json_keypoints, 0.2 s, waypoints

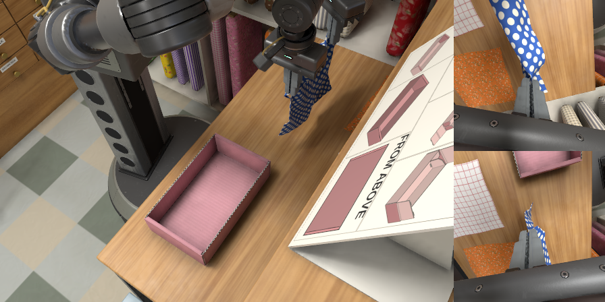R 496 -127 228, 0 0 -100, -97 22 0, 2. L 536 52 227, 1 0 -100, -74 67 0, 2. Base. Camera 647 -710 887, -27 49 -83, 92 38 -8
{"right": {"points": [496.4, -126.9, 348.3, 506.9, -129.3, 228.3, 485.3, -124.4, 228.3]}, "left": {"points": [535.2, 51.4, 347.1, 527.8, 59.2, 227.1, 544.4, 44.1, 227.2]}, "base": [0.0, 0.0, 0.000]}

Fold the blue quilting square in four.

{"right": {"points": [496.4, -126.9, 348.2, 505.8, -129.1, 228.2, 486.3, -124.6, 228.3]}, "left": {"points": [535.2, 51.4, 347.1, 528.5, 58.6, 227.1, 543.6, 44.8, 227.1]}}
